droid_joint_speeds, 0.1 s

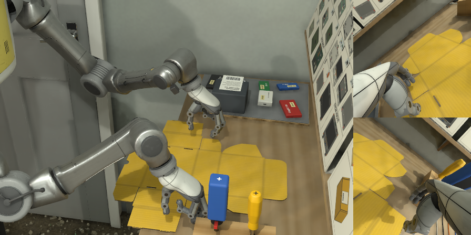R joints 29 15 -21 94 14 -90 30, 665 -162 58, -18 0 -98, 98 0 -18, 54, tips 13 16 134, 26 86 135, 6 87 136, -11 43 71. L joints 30 16 -21 94 12 -91 29, 667 220 58, -17 0 -99, -99 1 17, 54, tips 13 -16 134, 26 -86 135, 7 -86 135, -11 -43 72. Torso joints 823. Base. Camera 819 -1016 880, -16 83 -53, 98 18 -1

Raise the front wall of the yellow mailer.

[-0.01, 0.01, 0.01, -0.01, 0.02, 0.02, -0.01, 0.48, 0.000, 0.000, 0.000, 0.000, 0.000, 0.000, 0.000, 0.000, 0.000, 0.000, 0.000, 0.000, 0.01, -0.01, -0.02, -0.02, -0.02, 0.00, 0.01, 0.48, 0.000, 0.000, 0.000, 0.000, 0.000, 0.000, 0.000, 0.000, 0.000, 0.000, 0.000, 0.000, 0.000, 0.017, -0.027, 0.00]
